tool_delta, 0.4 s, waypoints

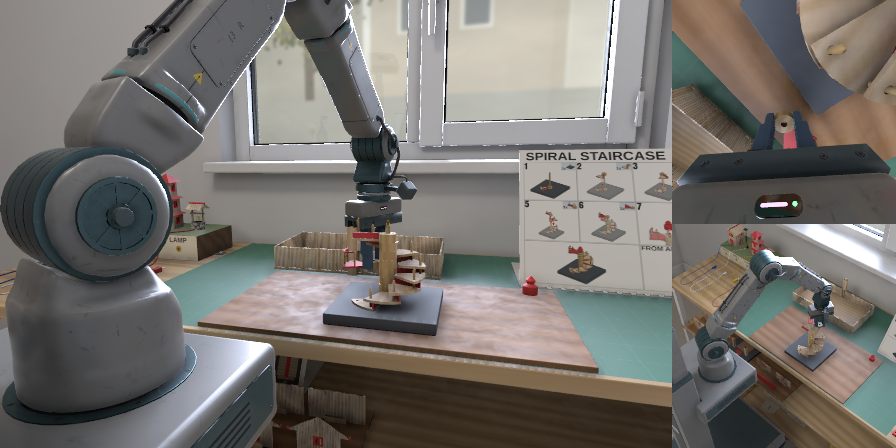R 71 214 822, 0 100 0, -75 0 -66, 25. Base. Camera 272, 0 17 99, 100 1 0

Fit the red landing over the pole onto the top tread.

R528534396500500476489 B500500500
